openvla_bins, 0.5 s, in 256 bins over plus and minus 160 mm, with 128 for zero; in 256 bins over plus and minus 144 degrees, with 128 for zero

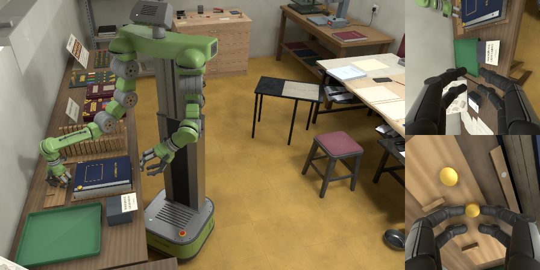R -750 267 1720, -1 84 55, 97 14 -20, 22, tips 19 -18 130, 18 19 130, -18 17 130, -18 -17 130. L -243 143 1397, -73 63 29, 66 53 53, 20, tips 18 18 147, 18 -18 146, -18 -18 146, -18 18 147. Base. Camera 1208, -1 -81 -58

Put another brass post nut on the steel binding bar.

130 114 117 128 127 127 9 128 133 127 128 122 127 128 123 126 128 134 126 128 128 128 128 128 128 40 128 128 128 128 128 128 128 128 128 128 128 128 128 128 128
